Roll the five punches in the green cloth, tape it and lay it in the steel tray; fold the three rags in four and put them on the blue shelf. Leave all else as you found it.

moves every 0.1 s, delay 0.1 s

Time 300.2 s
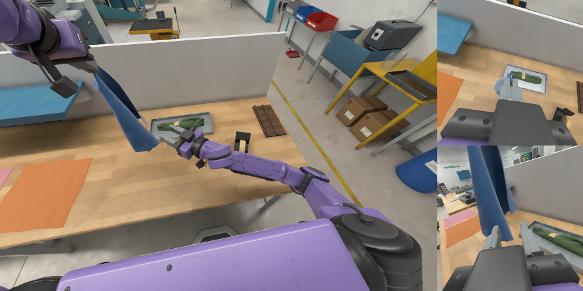C555 R453598334413509549549501587040e580621297 L421545342481571568596500527003e382527241 E490555

hold
hold
hold
hold
hold
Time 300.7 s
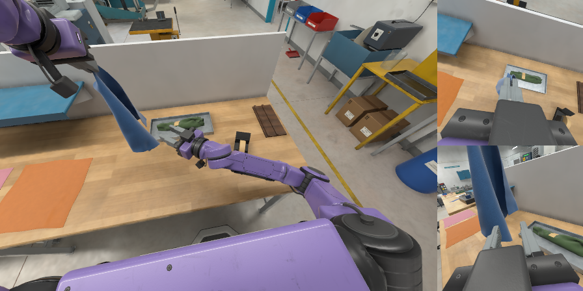C555 R453598334413508549549501587040e580621297 L421545342481571568596500527003e382527241 E490555

hold
hold
hold
hold
hold
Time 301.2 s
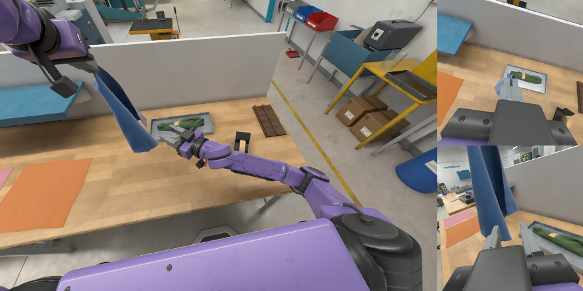C555 R453598334413508549549501587040e580621297 L421545342481571568596500527003e382527241 E490555

hold
hold
hold
hold
hold
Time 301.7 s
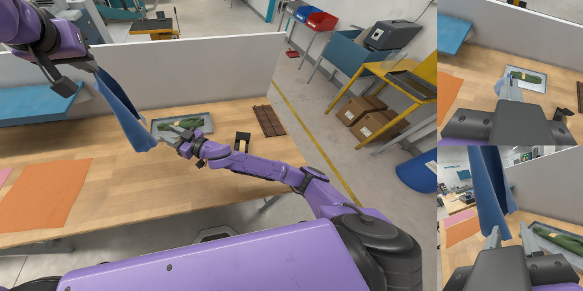C555 R453598334413509549549501587040e580621297 L421545342481571568596500527003e382527241 E490555

hold
hold
hold
hold
hold
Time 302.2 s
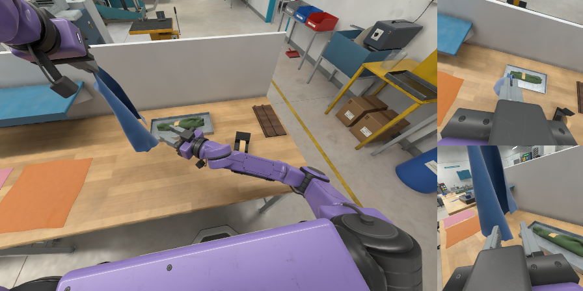C555 R453598334413509549549501587040e580621297 L421545342481571568596500527003e382527241 E490555

hold
hold
hold
hold
hold
